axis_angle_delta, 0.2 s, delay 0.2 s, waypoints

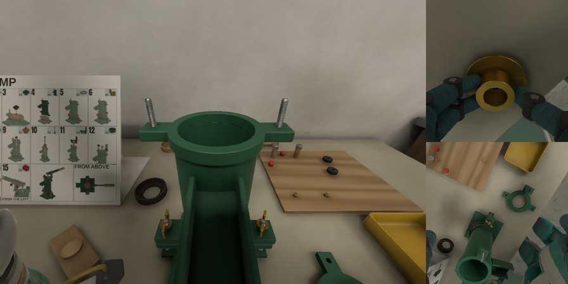R 362 -197 385, 0 1 -100, -88 -48 -1, 126, tips 0 -75 146, 12 74 147, -12 74 147. L 209 172 28, -9 15 -99, -86 -50 0, 30, tips 0 24 144, 12 -24 146, -12 -23 146. Base. Head 0 30. Camera 199 0 309, 87 0 -50, 0 -100 0

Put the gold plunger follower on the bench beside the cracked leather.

right position: 0.0 0.0 0.0; thumb: 0.0 0.1 0.0; index: 0.0 0.0 0.0; middle: 0.0 0.0 0.0
left position: 0.0 0.0 0.1; gripper: 1.4; thumb: 0.0 -1.8 -0.6; index: 0.0 1.6 -0.5; middle: 0.0 1.3 -0.3
base: -0.1 0.0 0.0
